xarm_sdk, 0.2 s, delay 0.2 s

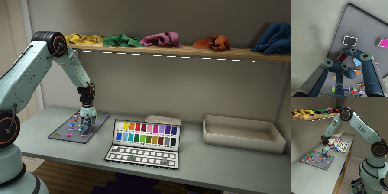R 509 -48 843, -1 0 -100, 13 99 0, 34, tips 0 28 102, 21 11 147, -21 11 147. Base. Camera -494 -592 1476, 91 20 -36, 22 -98 2
arm.set_servo_cartesian([509.5, -47.8, 843.3, 180.0, -0.3, 172.5])
arm.set_gripper_position(205)
arm.move_thumb(0.0, 28.4, 102.4)
arm.move_index(21.0, 10.9, 146.7)
arm.move_middle(-20.6, 11.1, 147.2)
base.move(0.0, 0.0, 0.0)

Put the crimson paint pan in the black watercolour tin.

arm.set_servo_cartesian([503.6, -54.7, 861.3, 180.0, -0.3, 173.0])
arm.set_gripper_position(117)
arm.move_thumb(0.0, 28.3, 102.2)
arm.move_index(11.0, 9.9, 143.7)
arm.move_middle(-9.9, 10.1, 144.2)
base.move(0.0, -0.2, 0.0)
